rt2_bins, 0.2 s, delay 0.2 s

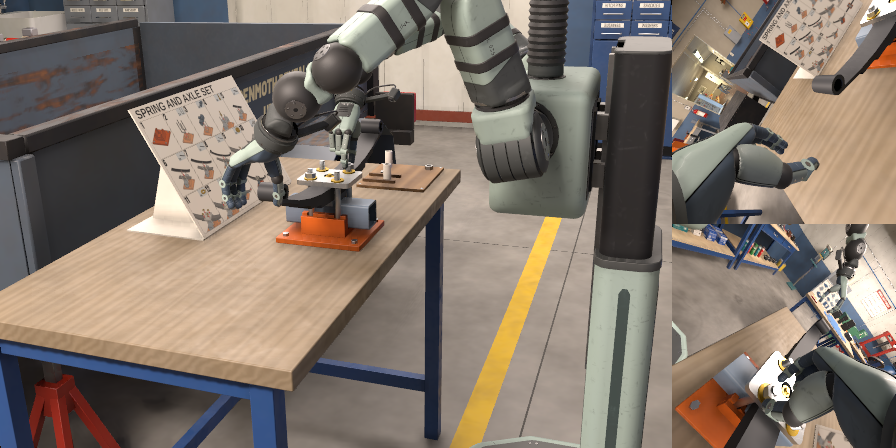R 440 -48 950, 0 4 -100, -1 100 4, 17, tips 13 19 104, 13 59 105, 6 37 56, -8 34 50. L 433 379 998, 0 0 -100, -97 25 0, 40, tips 37 -22 103, 17 -75 105, 6 -75 107, -11 -74 102. Base. Camera -107 1451 1388, 34 -88 -34, -94 -35 -3

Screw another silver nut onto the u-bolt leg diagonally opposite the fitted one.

0 128 127 126 128 128 206 204 128 128 128 128 128 128 128 128 129 128 128 129 128 128 128 128 128 128 129 128 128 128 128 128 128 128 128 128 128 128 128 128 128 128
